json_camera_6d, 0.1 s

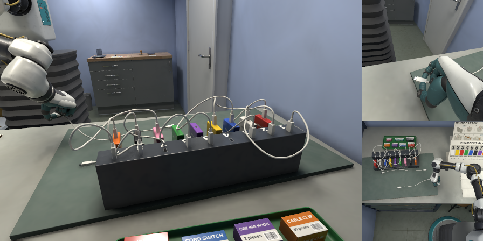R -413 -8 707, -37 74 56, 46 -38 80, 0, tips 16 36 105, 19 56 107, 7 45 63, -10 43 56, -22 41 51. Base. Camera 347, -2 -92 -39
{"arm": {"position": [-0.413, -0.008, 0.707], "rotation": [-0.806, -0.554, 0.206, 0.465, -0.379, 0.800], "gripper": 0.000, "thumb": [0.016, 0.036, 0.105], "index": [0.019, 0.056, 0.107], "middle": [0.007, 0.045, 0.063], "ring": [-0.010, 0.043, 0.056], "little": [-0.022, 0.041, 0.051]}, "base": [0.000, 0.000, 0.000]}

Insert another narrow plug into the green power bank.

{"arm": {"position": [-0.415, -0.008, 0.707], "rotation": [-0.807, -0.555, 0.205, 0.464, -0.379, 0.801], "gripper": 0.000, "thumb": [0.021, 0.059, 0.091], "index": [0.024, 0.036, 0.092], "middle": [0.007, 0.045, 0.062], "ring": [-0.010, 0.043, 0.057], "little": [-0.021, 0.041, 0.051]}, "base": [0.031, 0.004, -0.016]}
